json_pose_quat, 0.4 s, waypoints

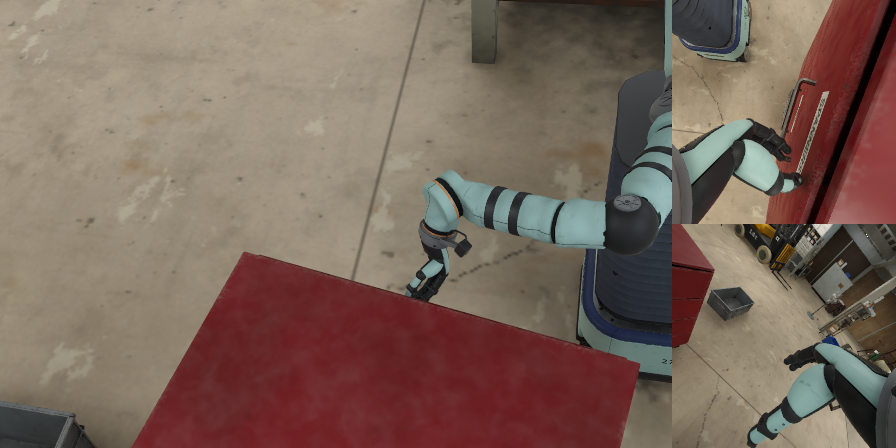R 404 18 486, 0 0 -100, 100 0 0, 81, tips 13 -10 103, 18 89 104, 3 90 105. L 545 554 153, 51 71 -49, 29 40 87, 26, tips 11 -22 104, 17 -61 105, 3 -61 105. Camera 328 1384 1471, 23 -58 -78, -97 -22 -12
{"right": {"position": [0.404, 0.018, 0.486], "rotation": [0.001, -0.707, -0.707, 0.000], "gripper": 0.081, "thumb": [0.013, -0.010, 0.103], "index": [0.018, 0.089, 0.104], "middle": [0.003, 0.090, 0.105]}, "left": {"position": [0.545, 0.554, 0.153], "rotation": [0.154, 0.264, 0.823, 0.480], "gripper": 0.026, "thumb": [0.011, -0.022, 0.104], "index": [0.017, -0.061, 0.105], "middle": [0.003, -0.061, 0.105]}}

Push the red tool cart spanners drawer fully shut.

{"right": {"position": [0.405, 0.022, 0.486], "rotation": [0.001, -0.707, -0.707, 0.001]}, "left": {"position": [0.544, 0.540, 0.152], "rotation": [0.152, 0.263, 0.825, 0.477], "gripper": 0.061, "thumb": [0.016, 0.005, 0.103], "index": [0.017, -0.070, 0.105], "middle": [0.003, -0.071, 0.105]}}
